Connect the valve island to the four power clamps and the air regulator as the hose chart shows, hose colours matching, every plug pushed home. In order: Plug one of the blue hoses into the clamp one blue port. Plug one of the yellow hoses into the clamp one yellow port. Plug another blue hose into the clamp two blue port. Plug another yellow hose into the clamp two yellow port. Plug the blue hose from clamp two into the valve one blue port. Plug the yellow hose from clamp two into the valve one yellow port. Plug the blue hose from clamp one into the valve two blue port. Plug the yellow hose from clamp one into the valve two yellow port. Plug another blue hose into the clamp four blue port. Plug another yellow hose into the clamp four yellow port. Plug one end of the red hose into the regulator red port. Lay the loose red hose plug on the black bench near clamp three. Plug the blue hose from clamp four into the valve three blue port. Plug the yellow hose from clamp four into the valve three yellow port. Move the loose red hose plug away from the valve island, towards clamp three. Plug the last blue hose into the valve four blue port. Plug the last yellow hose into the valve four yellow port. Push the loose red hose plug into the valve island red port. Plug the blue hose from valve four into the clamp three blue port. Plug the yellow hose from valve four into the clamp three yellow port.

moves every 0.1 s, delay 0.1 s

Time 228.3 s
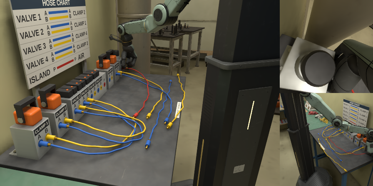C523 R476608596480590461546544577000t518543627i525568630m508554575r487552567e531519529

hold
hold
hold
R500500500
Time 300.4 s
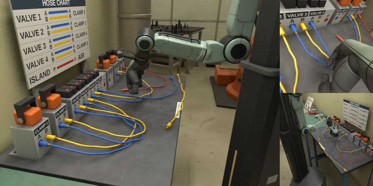C523 R497601471500597477460521589012t522535628i523578631m507553589r487548580e596547461

R530502477504475505500
R531504476504476505500
R531506476503476505500
R532507475502475505500
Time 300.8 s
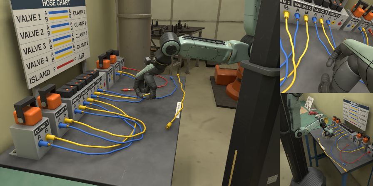C523 R509602462501599483432513572012t522535628i523578631m507553589r487548580e618544464

R533509474501475506500
R533510474500476507500
R532511474499477507500
R530512476499479506500
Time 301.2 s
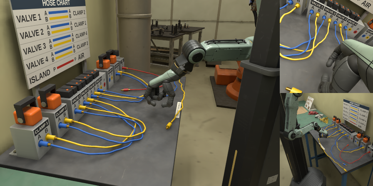C523 R523607450497599485410504543012t522535628i523578631m507553589r487548580e636538472

R524510481499483504500
R517507487499489503500
R508504493499495501500
hold
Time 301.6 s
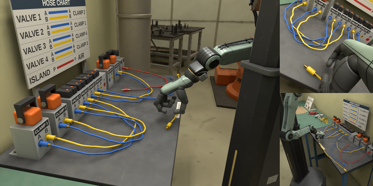C523 R531610444496599484403500526012t522535628i523578631m507553589r487548580e643534478

R500500500499500500500
R500500500
hold
hold
R498505494
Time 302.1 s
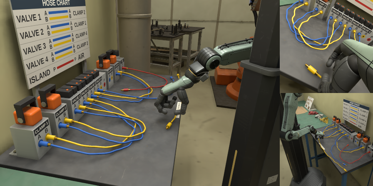C523 R531610444496599483403500526012t522535628i523578631m507553589r487548580e643534477

R497510487
R497513485500501500500
R497514486
R498513490
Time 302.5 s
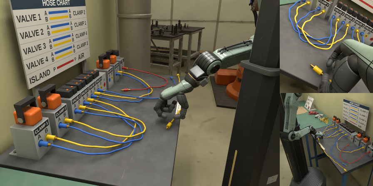C523 R529615438495599484404500527012t522535628i523578631m507553589r487548580e636536482

R499512495
R500511498
R500509500
R500505500
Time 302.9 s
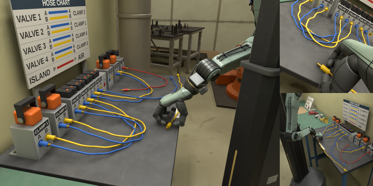C523 R529619437495598483404500527012t522535628i523577630m507553589r487548580e634537482

Rt500500501i500499501
Rt500503501i500496501
hold
Rt500504500i500495500
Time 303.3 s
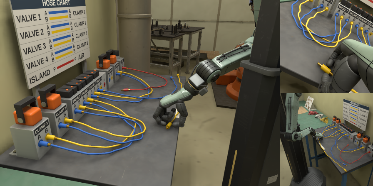C523 R529619437495598483404500527008t522536628i524575630m507553589r487548580e634537482

Ri500495500
Rt500502501
R501504501t500502501i500496501
Rt500502500i500497499
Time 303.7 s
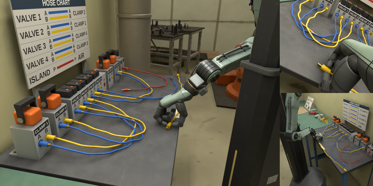C523 R529619437495598483404500527004t522539628i524571630m507553589r487548580e634537482

Rt501510495i502489494m500500497r500500497
Rt502518491i504482489m501500496r500500496
Rt503520490i504481489
Rt503521490i504481489m500500496r500500496
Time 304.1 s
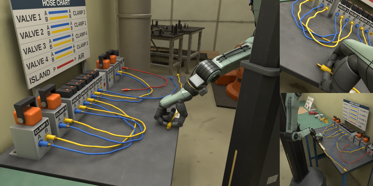C523 R529620437495598483404500527000t522541626i525568629m508553586r487548577e634537482

Ri504481489m500500496
Rm500500496r500500497
Rm500500496r500501497
R501501501
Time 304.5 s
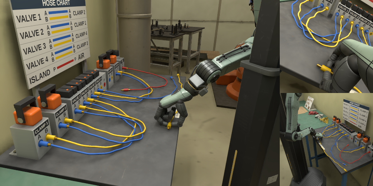C523 R529620437495598483404500527000t522542626i525568629m508553581r487549572e634537482

R499493502500501499500m500500497r500501497
R494483503500503499500m500500497r500501497
R482476507499508500500t504516492i504483490m500501497r500501497
R470474511499513499500t504512495i503487493m500501497r500501497
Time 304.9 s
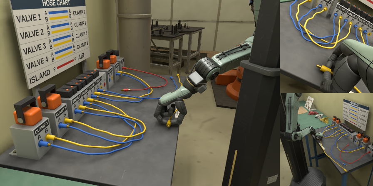C523 R525613439495598483406500533000t521542627i525568630m508553577r487550569e633538480

R459475515499516498500t504513494i503486492m500501498r500501498
R451477518500519498500t504516493i503484491r500501499
R447482519500520498500t504518491i500482488
R445487520500519499500t505520490i500480487m500500501
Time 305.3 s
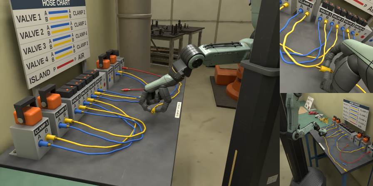C523 R505604446493598482418504557000t521542627i525568630m508554575r487551567e619544468

R445490522500517499500i503480487
R446492523500515499500
R451493522500514499500
R458495521500515499500
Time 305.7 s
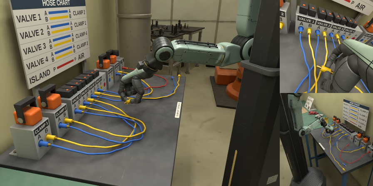C523 R482600456491598483434507575000t521542627i526568630m508554576r487551567e595547461

R470497520500516499500
R481498520498517498500
R490501522496518497500
R496503525494518497500
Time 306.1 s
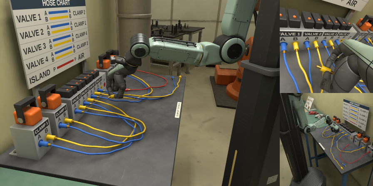C523 R472600465490598481456512589000t521542627i526568630m508554576r487551567e581546460

R499503534493519497500
R500503542492521497500t506518491i503482488
R499503546490522497500t505515494i502485491m500500499
R500504547490523498500t506517492i503483489
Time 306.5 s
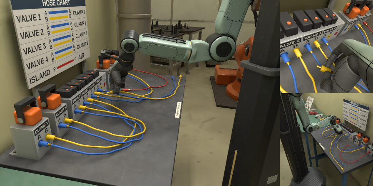C523 R472601480487595473482525595000t522542627i525568630m508554576r487551567e573544463

R499507545491522499500t505519490i504482488
R499510542491521499500t505521489i504481487
R498511535493518500500m500500501
R496511526495513501500
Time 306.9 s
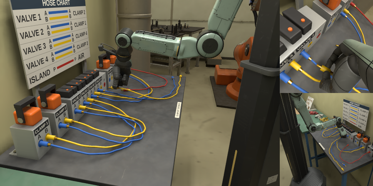C523 R470605501477590464517541590000t522542627i525568630m508554575r487551567e566542469

R491508516498507500500
R487506509
R484505505
R486504504
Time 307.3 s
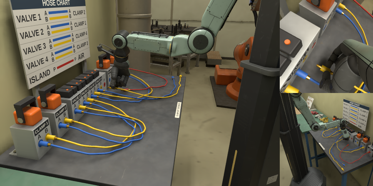C523 R466608506474589463522543588000t522542627i525568630m508554576r487551567e559539473

R492502502
Rt505519491i504482488
Rt504516493i503484490m500500499
Rt504512495i503488493m500501498r500501499
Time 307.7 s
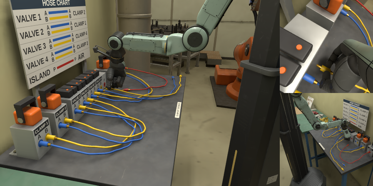C523 R463609506475590463522542588000t522542627i525568630m508554576r487551567e557538473

R500500500t503508497i501491495
R498499501i500491495r500501500
R497499501500499500500m500499501r500500501
hold
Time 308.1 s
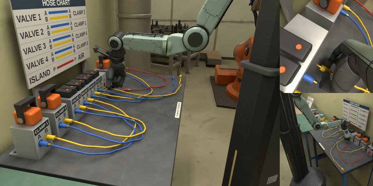C523 R462609506475590463522542588002t523541628i524568630m508555574r486552566e556538473

hold
hold
R500499501500497502500
R500499501501494503500
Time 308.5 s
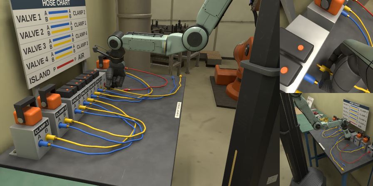C523 R462609507474589463519542588002t523541628i524568630m508554575r486552567e557538473

hold
hold
hold
hold
hold
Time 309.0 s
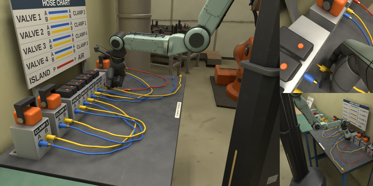C523 R462608507474589463516542589002t523541628i524568630m508554575r486552567e558539473

hold
hold
R498500500500499500500
R496500501
R495500502
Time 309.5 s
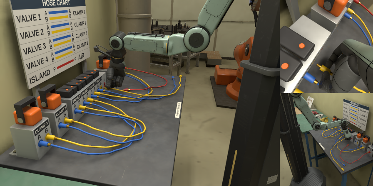C523 R461609507475589462515542590002t523541628i524568630m508554575r486552567e557538473

R495500502
R495500501
R495499501
R496499501
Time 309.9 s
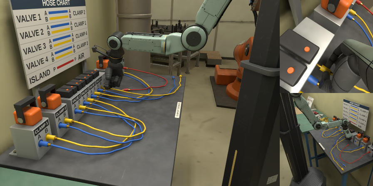C523 R459608508475589462515542590002t523541628i524568630m508554575r486552567e555537474

R497500500
R498500500
Rt502510496i502490494
Rt503512495i503488493
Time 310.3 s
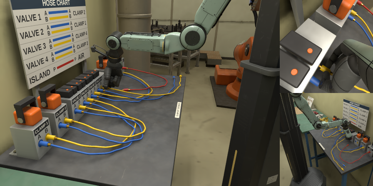C523 R458609508475589463515542590001t523541628i524568630m508554575r486552567e554537474

Rt503515493i503486491
Rt503518492i503483489
R495499501498505498500t503519490i502480486
R492498501497510496500t504520490i503479486
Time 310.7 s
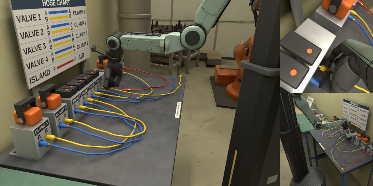C523 R458609508475589462521543588000t522542627i526568630m508554575r486552567e552536475

R490498501497511495500t505522489i504478485
R489498501497512495500i504478486
R489498502497512495500
R487498503497511495500
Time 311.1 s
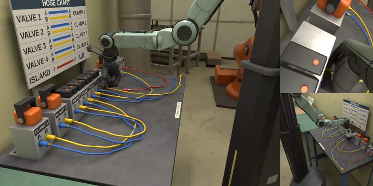C523 R456609508475589463537545581000t519543627i525568630m508554575r486552567e544531477

R485497503497509496500t506521489
R484497503498505498500
R487498503
hold
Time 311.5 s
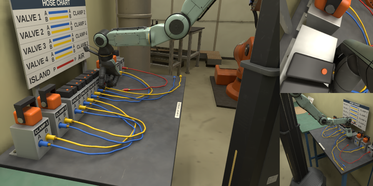C523 R454608508475589462547545576000t515543627i525568630m508554575r486552567e538527479

hold
R497499500
R503499499500500500500
R504500499
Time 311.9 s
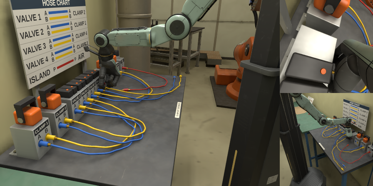C523 R455608508474589462546546576000t517543627i525568630m508554575r486552567e540529478

R503500499
hold
hold
hold
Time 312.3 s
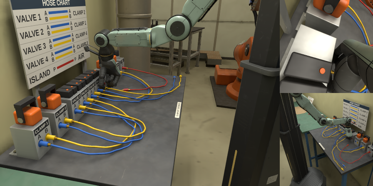C523 R455608508475589462546546576000t517543627i525568630m508554575r486552567e540529479

R500500500500500500500
hold
hold
hold
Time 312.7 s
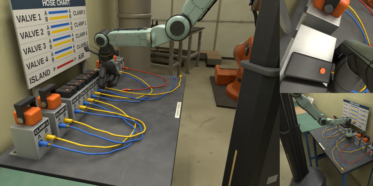C523 R455608508475589462546546576000t517543627i525568630m508554575r486552567e540528479

Rt505513494i503486493
Rt501502499i501497499
Rt500499500i499500500
Ri496501500
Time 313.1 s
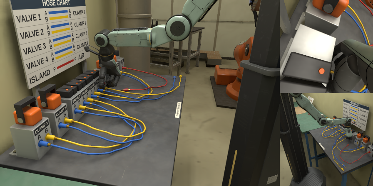C523 R455608508475589462546546576001t517542628i526569631m508554575r486552567e540528479

Rt500499500
Ri499501499
Rt500496500i499503499
Rt503491501i499509499m500499506r500498505
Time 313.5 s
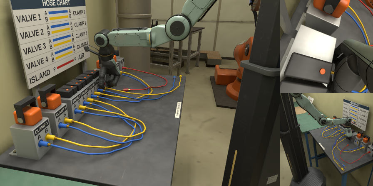C523 R455608508475589462546546576004t517540627i524571631m508554575r486552567e540528479

Rt504491501i498510499m500499507r500496508
Rt504496501i499506500m500500507r500497509
Rt503501500i500501500m500500507r500499507
Rt503502500m500500507r500500505
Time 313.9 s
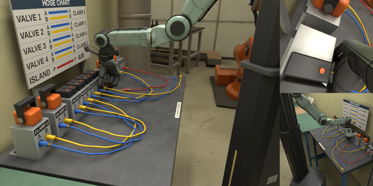C523 R455608508475589462546546576014t520533628i523579630m508553585r487549577e540529478

Rt503502500
Rm500500503
Rt503501500
R502497502
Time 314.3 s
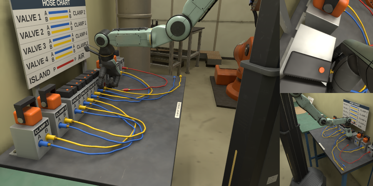C523 R455608508475589462546546576012t521534629i523579630m508553589r487549579e540529478

R507489504t503501500
R514484507502499499500
R521486511505496499500
R528489514509493498500t499500500
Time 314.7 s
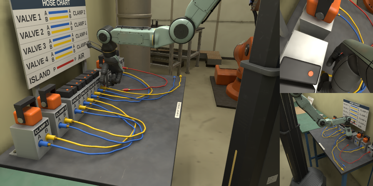C523 R461603511476591465544542579012t524535629i523579630m508553589r487549579e546533477

R534492517514490498500
R537497518518487498500t498499500
R537503518519486499500
R535508517518487500500
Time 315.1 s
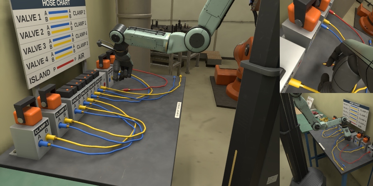C523 R477601520483597485529520594012t522535629i523579630m508553589r487549579e563541472

R533515516515489500500
R528519514512492501500
R521518511509494501500
R515514507506496501500
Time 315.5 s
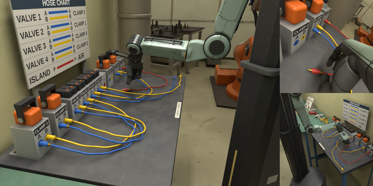C523 R489608527483599500515502599012t522534629i523579630m508553589r487549579e579545467

hold
R502502500
hold
hold
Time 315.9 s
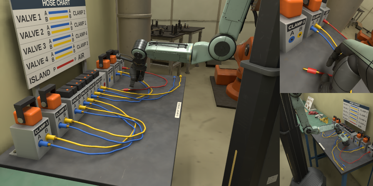C523 R491610527482598502514500599012t522534629i523579630m508553589r487549579e581546466

R493505501500501500500
R487510501
R485512501500502499500
R486513501
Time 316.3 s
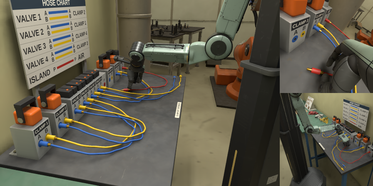C523 R486614528483599503516500599012t522534629i523579630m508553589r487549579e576545468

R490513501500501500500
R496512500
R499510500
R500509500
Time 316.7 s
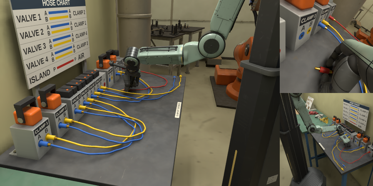C523 R483619528483599503517500599012t522535628i523579630m508553589r487549579e571544469

R500505500
hold
R501505500500500500500t501506498i501494498m500500498r500500499
Rt502515495i502486495m500500496r500500496
R501504500t503522491i504480490
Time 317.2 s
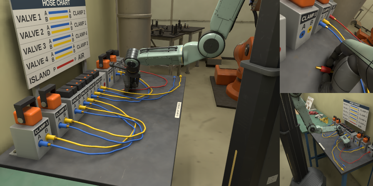C523 R483620528483598503517500599008t522537626i524575629m508553588r487549579e571544469

Rt502519492i503484492m500500496r500500496
Rt502517493i503485493m500500496r500500497
Rt502517492m500500496r500500497
Rt502518491i503482491m500500496r500501497
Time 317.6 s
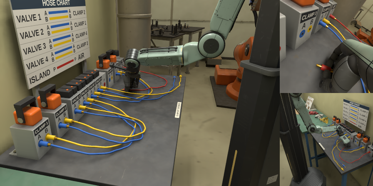C523 R483620528483598503517500599000t523544626i527571628m508553583r487549574e571544469

Rt502519490i499481490m500500496r500501497
hold
Rm500500497r500501497
R501500500
